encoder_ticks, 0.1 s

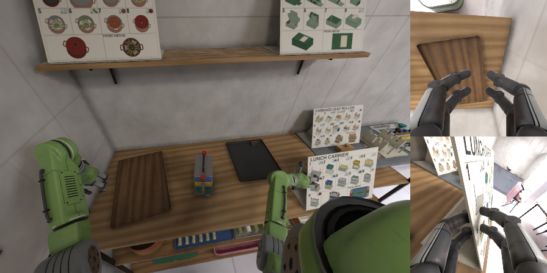R joints 42 -8 40 59 99 64 -61, 369 -702 1008, -5 -94 -34, -90 -11 43, 0, tips 19 -5 146, 18 8 145, -18 8 146, -18 -5 146. L joints 10 7 69 44 125 141 15, 592 289 1110, 17 3 -99, 16 99 6, 27, tips 18 21 147, 18 -21 147, -18 -22 147, -18 22 147. Torso joints 828. Base. Camera 114 -29 1684, 72 -25 -65, -32 -95 0
2523,1956,2505,2724,3170,2778,1350,0,19,-5,146,18,8,145,-18,8,146,-18,-5,146,2165,2125,2831,2548,3472,3656,2223,27,18,21,147,18,-21,147,-18,-22,147,-18,22,147,828,0,0,2048

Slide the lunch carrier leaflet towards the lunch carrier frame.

2487,1920,2519,2751,3150,2820,1350,0,19,16,133,18,-20,128,-18,-22,128,-18,23,128,2165,2125,2831,2549,3472,3656,2223,27,18,22,147,18,-21,147,-18,-22,147,-18,21,147,828,0,0,2048
